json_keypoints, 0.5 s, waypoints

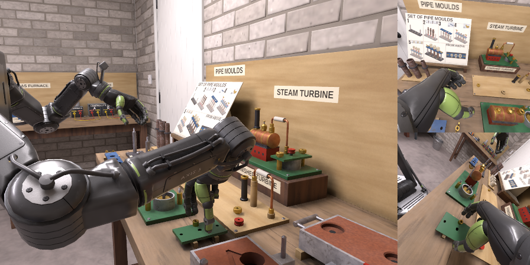R 492 -278 898, 0 2 -100, -2 100 2, 69, tips 15 5 124, 24 89 125, 6 89 126, -10 40 66, -22 39 60. L 457 188 1058, 23 -60 -77, -93 -36 0, 62, tips 15 -8 124, 21 -85 125, 4 -86 126, -13 -86 122, -28 -88 109. Camera 252 -819 1196, 40 90 -18, 91 -41 -1
{"right": {"points": [491.9, -280.3, 1017.7, 492.9, -322.8, 897.0, 491.4, -233.8, 898.5], "thumb": [15.1, 5.0, 124.3], "index": [23.6, 88.8, 125.4], "middle": [5.9, 89.1, 125.5], "ring": [-9.8, 40.0, 66.0], "little": [-21.5, 38.7, 59.9]}, "left": {"points": [430.1, 260.3, 1150.0, 419.0, 173.6, 1058.1, 495.7, 202.8, 1057.9], "thumb": [14.8, -8.0, 124.5], "index": [21.2, -84.5, 124.9], "middle": [4.4, -85.6, 125.7], "ring": [-12.6, -85.6, 122.0], "little": [-27.6, -87.9, 109.3]}}

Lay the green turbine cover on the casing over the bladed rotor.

{"right": {"points": [491.4, -280.8, 990.1, 491.8, -324.4, 869.7, 490.4, -235.2, 870.5], "thumb": [15.3, 4.4, 124.7], "index": [23.7, 88.8, 125.6], "middle": [5.9, 89.0, 125.5], "ring": [-9.9, 39.9, 65.7], "little": [-21.3, 38.7, 60.0]}, "left": {"points": [430.1, 260.4, 1149.9, 419.0, 173.6, 1058.1, 495.7, 202.9, 1057.9], "thumb": [14.9, -7.7, 124.5], "index": [21.2, -84.7, 124.9], "middle": [4.5, -86.4, 125.8], "ring": [-12.5, -86.5, 121.9], "little": [-27.5, -87.3, 109.4]}}
